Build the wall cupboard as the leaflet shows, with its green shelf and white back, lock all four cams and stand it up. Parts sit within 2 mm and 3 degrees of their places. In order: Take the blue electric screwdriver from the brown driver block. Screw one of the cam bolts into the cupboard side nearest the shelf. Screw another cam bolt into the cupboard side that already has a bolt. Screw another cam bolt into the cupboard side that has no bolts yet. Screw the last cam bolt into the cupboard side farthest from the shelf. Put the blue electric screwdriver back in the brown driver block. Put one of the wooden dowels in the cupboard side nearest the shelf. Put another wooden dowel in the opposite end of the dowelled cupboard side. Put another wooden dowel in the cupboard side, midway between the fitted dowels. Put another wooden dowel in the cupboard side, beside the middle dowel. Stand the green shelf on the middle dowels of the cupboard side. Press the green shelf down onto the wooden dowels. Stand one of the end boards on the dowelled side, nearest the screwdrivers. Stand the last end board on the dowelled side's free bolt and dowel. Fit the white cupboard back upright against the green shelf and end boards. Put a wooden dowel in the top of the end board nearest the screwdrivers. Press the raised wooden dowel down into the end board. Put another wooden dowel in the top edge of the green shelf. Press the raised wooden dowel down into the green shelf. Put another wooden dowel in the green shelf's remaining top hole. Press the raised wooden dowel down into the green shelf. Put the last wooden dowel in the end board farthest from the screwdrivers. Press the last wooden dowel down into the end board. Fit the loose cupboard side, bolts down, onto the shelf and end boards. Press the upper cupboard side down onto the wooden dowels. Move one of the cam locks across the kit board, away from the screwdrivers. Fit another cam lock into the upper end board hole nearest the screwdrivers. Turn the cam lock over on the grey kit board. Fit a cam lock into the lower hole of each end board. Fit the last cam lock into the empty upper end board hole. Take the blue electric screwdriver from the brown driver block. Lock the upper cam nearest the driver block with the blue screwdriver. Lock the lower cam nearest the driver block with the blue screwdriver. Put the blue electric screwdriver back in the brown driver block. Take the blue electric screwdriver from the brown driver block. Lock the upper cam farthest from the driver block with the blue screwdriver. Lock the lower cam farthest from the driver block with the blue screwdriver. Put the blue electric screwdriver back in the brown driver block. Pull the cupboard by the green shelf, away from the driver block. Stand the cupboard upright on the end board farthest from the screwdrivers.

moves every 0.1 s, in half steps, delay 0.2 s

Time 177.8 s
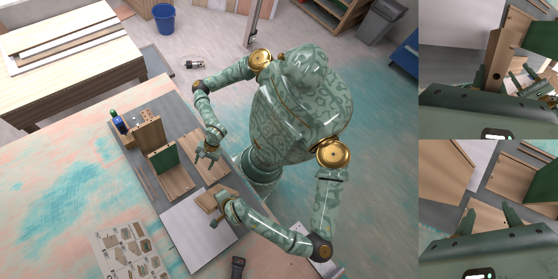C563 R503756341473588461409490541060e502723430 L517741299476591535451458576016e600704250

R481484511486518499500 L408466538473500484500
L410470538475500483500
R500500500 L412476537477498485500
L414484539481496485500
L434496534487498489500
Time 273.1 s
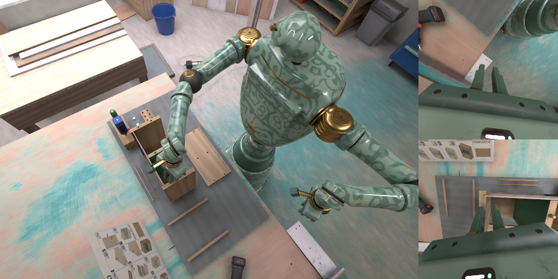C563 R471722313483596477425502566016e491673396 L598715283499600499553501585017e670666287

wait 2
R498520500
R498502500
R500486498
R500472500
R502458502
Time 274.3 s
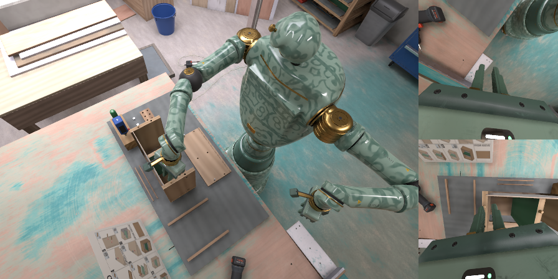C563 R471713313483597480425501566016e491668395 L597715282499600499553501585017e670666287

hold
B499496500
B497490500
B494483500
B492476500
B490469499
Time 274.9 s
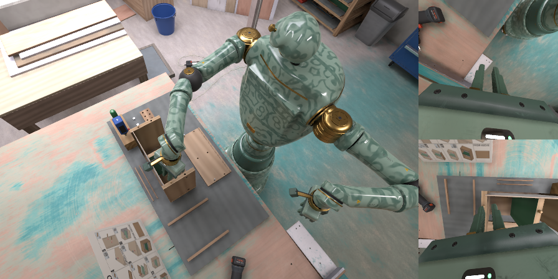C563 R470713314483597480425501566016e491668397 L597716284499600500553501585017e669666289

B488462499
B487457499
B485453499
B484450499
B483447499
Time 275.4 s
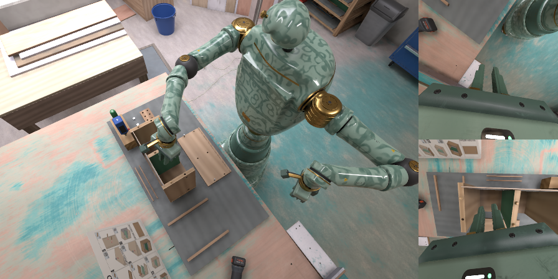C563 R465713332483597480425501566016e486668414 L592716301499600500553501585017e664666306

B483446499
B482445498
B483445498
B483447499
B484450499
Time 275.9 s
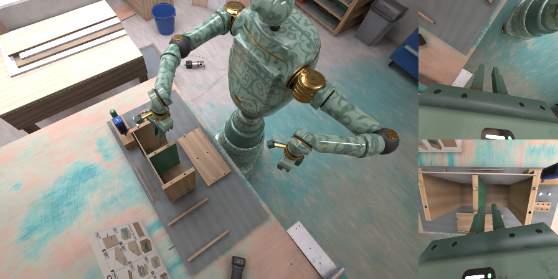C563 R457713360483597480426501567016e478668443 L583715329499600499554501584017e655666334

B485454499
B487458499
B489464499
B490470499
B492477499
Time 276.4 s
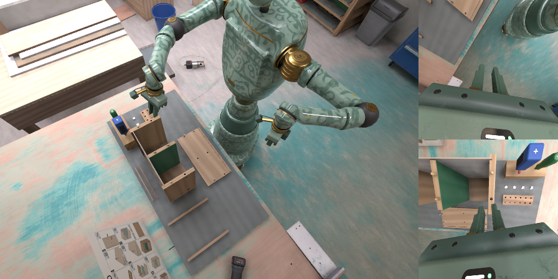C563 R449713387483596480426501567016e471668468 L575715355499600499554501584017e648666359

B495485500
B498492500
hold
hold
hold
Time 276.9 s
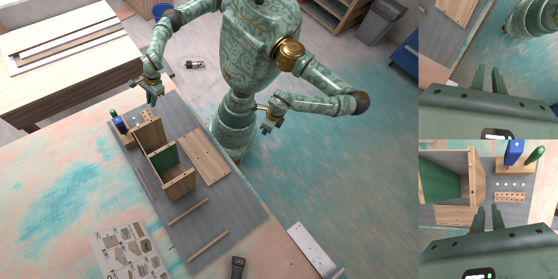C563 R446713398483596480426501567016e468668479 L572715366499600499554501584017e645666370

hold
hold
hold
R500502502 L498502498
R499512516498500496500 L492514493500502500500
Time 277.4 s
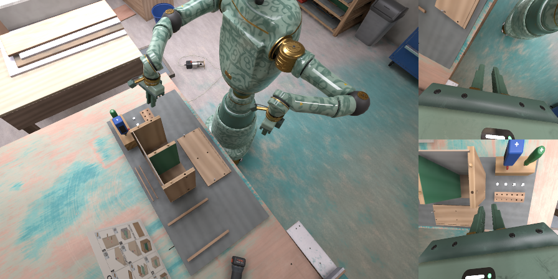C563 R446713398483597480426501567016e468668479 L572715366499600499554501584017e644666370

R496528534493502490500 L481530483500506500500
R490552561487504485500 L462554470500510500500
R485570583483504479500 L447572459500514500500
R484582595482504475500 L441584454498516500500
R486582597482504475500 L441586452498516502500
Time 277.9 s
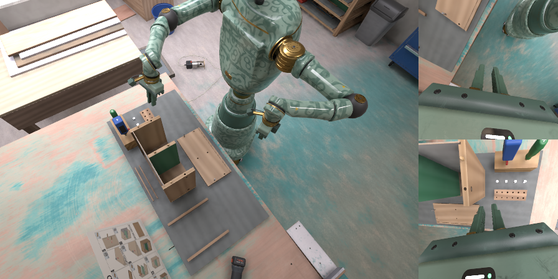C563 R445719404488596475427508568016e461673489 L568722362499600500557501582017e640667366

R488580597482504475500 L443588449498516502500
R488580597482504473500 L443588449498518502500
R486582597482504471500 L441586450498518502500
R486580597482504473540 L441586450498516500540
R488580597484504473540 L441588448498516500540e417532481
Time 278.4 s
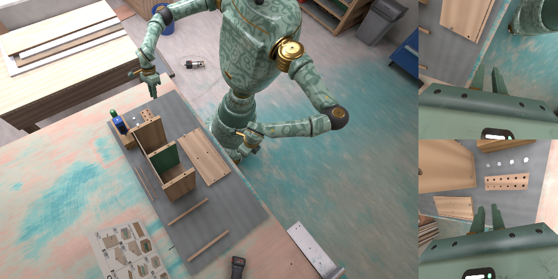C563 R441740429507591460435535567016e453691522 L552745349499600500569500572017e622672356

R488580597484502473526 L441586450498516502540e415534487
R486580597484502473500 L441584448498516502522
R486578597486502473500 L443582451498516502500
R486578597486502473500 L456566463498512502500
R488574591486502475500 L470542476498508502500
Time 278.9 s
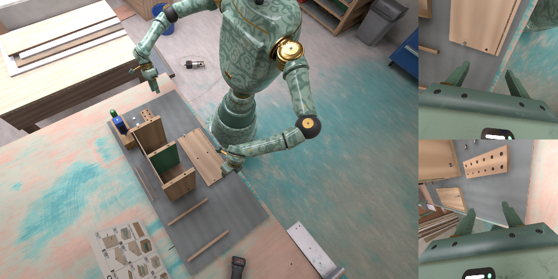C563 R438761454527580446448559562060e459703545 L537767336500600500579500562080e600681352

R492558573489502481500 L485520487
R495538548493502486500 L496506496498502502500
R497518524 L500500498
R500504508500500498500
R502500500
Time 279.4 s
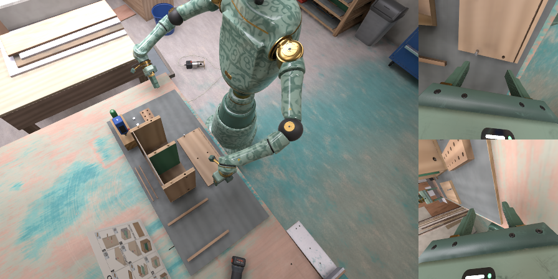C563 R435776473540567438462574556060e465711549 L530778330499600500583501556080e589688353

hold
hold
hold
L500508500
L500520500
L500536500
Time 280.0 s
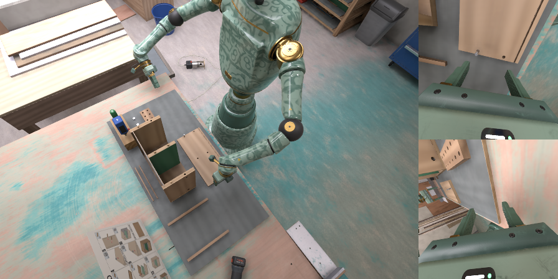C563 R435778475541566438463575555060e465711548 L529778330499600499583501556080e589688353

L500546500
L500542500498500500500
L498530500
L496516506
L491506517
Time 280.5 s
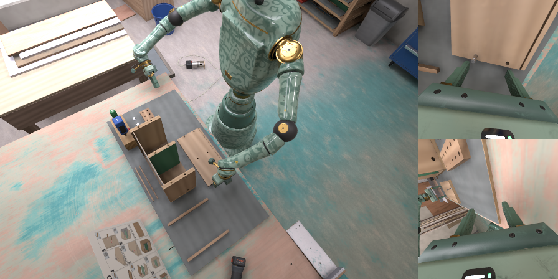C563 R435778475541566438463575555060e465711548 L529787329499600499583501556080e586693355

L478500535
L465498552
L456498565e474498504
L454498567e470498504
L456498567e466500504
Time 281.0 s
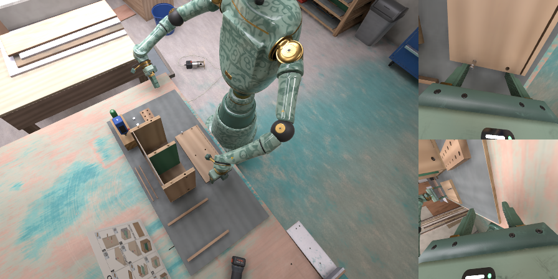C563 R435778475541566438463575555060e465711548 L524789337499600498583502556080e583694356

L458500565e468504508
L458498565
L456498567
L456498567
L456498565
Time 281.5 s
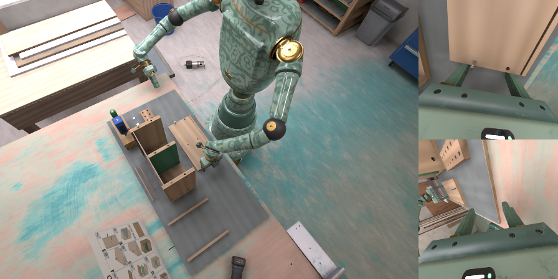C563 R435778475541566438463575555060e465711548 L513789353499600498583502556080e575695358

L458498565
L458498567
L458498567
L458498565
L458500565
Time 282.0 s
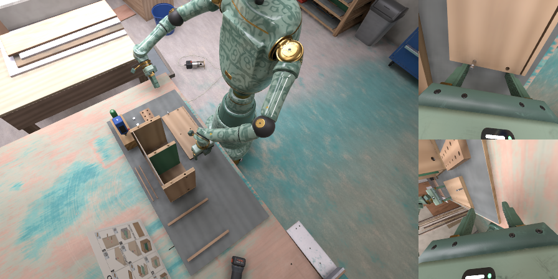C563 R435778475541566438463575555060e465711548 L502789370499600498583502556080e566697362

L456500565e452504527
L456500567
L458498565
L458496565
L458498565
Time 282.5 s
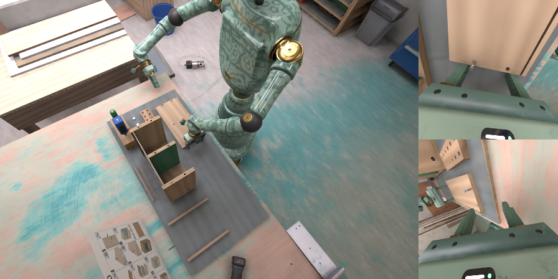C563 R435778475541566438463575555060e465712548 L492789386499600499583501556080e554699369

L458498565
L462498560
L469498548
L478498533
L489500519
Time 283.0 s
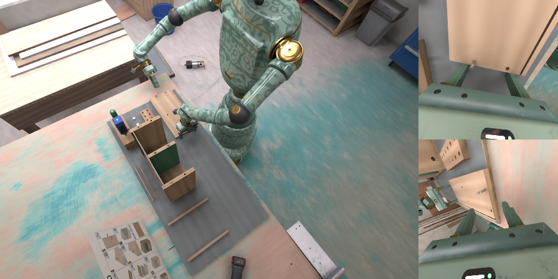C563 R435778475541566438463575555060e465712548 L481789402499600499583501556080e543701379

hold
hold
hold
hold
R502504498
R504510494
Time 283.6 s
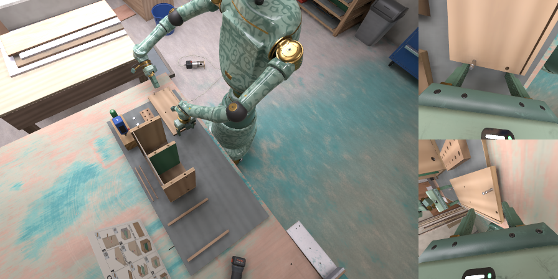C563 R435778475541566438463575555060e465712548 L479789405499600499583501556080e540702383

R507518488
R509524483
R509528483
R511528481
R511518481
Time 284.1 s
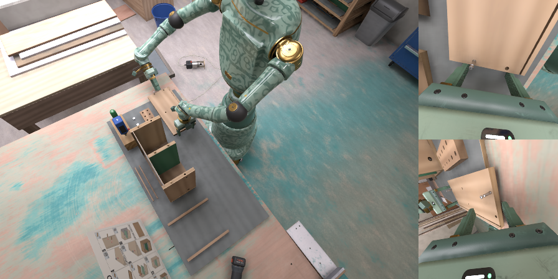C563 R436782472541566437464575555060e466713545 L479789405499600499583501556080e540702383

R511504483
R511490485
R511482485498498500500
R513472481496500496500
R513464479494500496500
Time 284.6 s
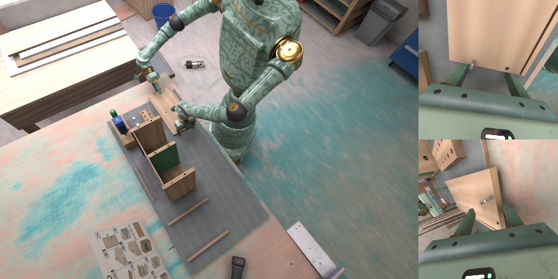C563 R438785468541567438463575556061e467716542 L479789405499600499583501556080e540702382

R517458475492500494500
R520454471490500495500
R524454466490500493500
R524452464490500493500
R526448460488500493500e494490502
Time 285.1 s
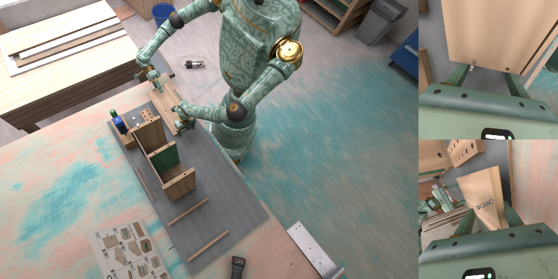C563 R442775464543562434466579551061e466714546 L480789404500600498583501556080e540702382

R526446462488500493500
R524448466490498493500
R522452469490500493500
R517460475492500494500
R513472483
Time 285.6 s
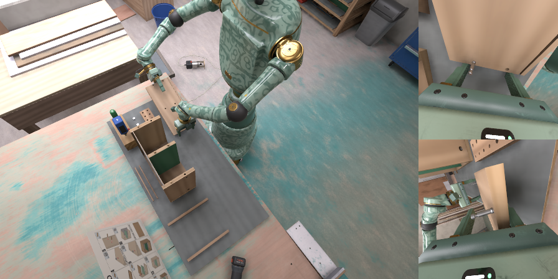C563 R447763455547553430470585544060e465712547 L480789405499600498583501556080e540702383

R507484492498500498500
hold
hold
hold
R500498500500500500460
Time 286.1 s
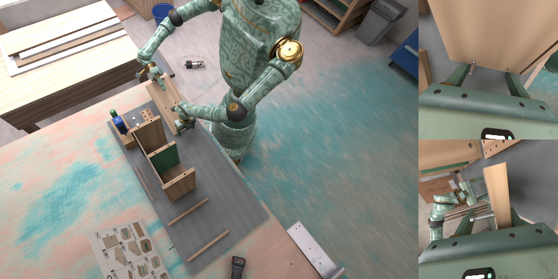C563 R449758452548550428472587541060e465711547 L479789405499600499583501556080e540702383

R500498500500500500460
R500498500500500500460
R502500500500500500480
hold
hold
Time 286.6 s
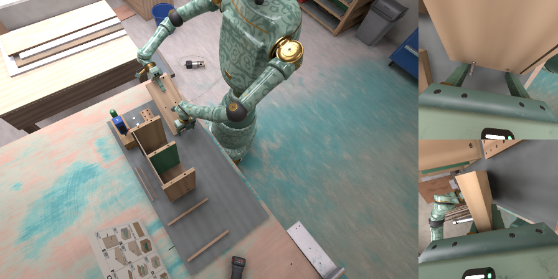C563 R449758452548549428473587541016e465711547 L479789405499600499583501556080e540702383

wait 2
R500488502 L506482494
R496474504 L511468487
R490448507500500502500 L509472485
R486430503498498506500
R482426495495486524500
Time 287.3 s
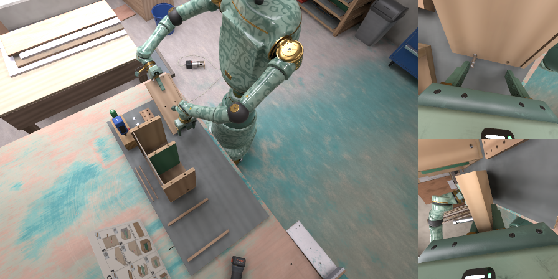C563 R449756452548551429472586542016e464710548 L480786404499600499583501556080e542700380

R483436483493472543500
R484444473491466551500 L502500500
R488448467489464551500
R494448466491460549500
R498452466493458547500 L502492498
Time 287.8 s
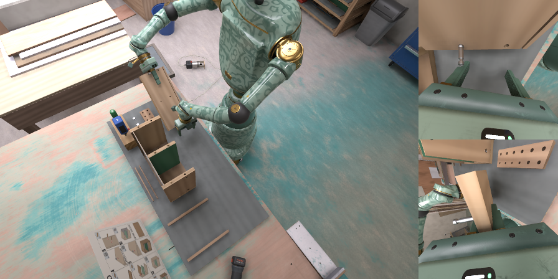C563 R444739449542565437438571532016e459702547 L481785403499600499583501556080e542699379

R498454466493456545500 L509460487500496506500
R500458468493456543500 L517428477501490514500e537452442
R504460468494454540500 L509424483502480528500
R506462468496452538500 L498440496503470542500
R506466468498450534500 L489452509503466548500
